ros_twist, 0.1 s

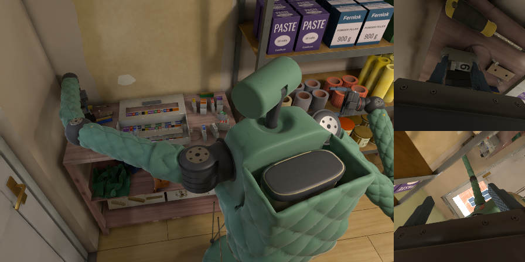R 282 -515 273, 50 86 5, -31 23 -92, 110. L 976 621 62, 0 0 -100, 1 -100 0, 44. Base. Camera -461 454 1139, 66 -26 -71, -38 -92 -2

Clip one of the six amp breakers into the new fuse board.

right_twist: {linear: {x: 0.004, y: 0.002, z: 0.000}, angular: {x: 0.00, y: 0.00, z: 0.00}}
right_gripper: {position: 0.110}
left_twist: {linear: {x: 0.002, y: 0.002, z: 0.121}, angular: {x: 0.00, y: 0.00, z: 0.00}}
left_gripper: {position: 0.032}
cmd_vel: {linear: {x: 0.000, y: 0.000}, angular: {z: 0.00}}
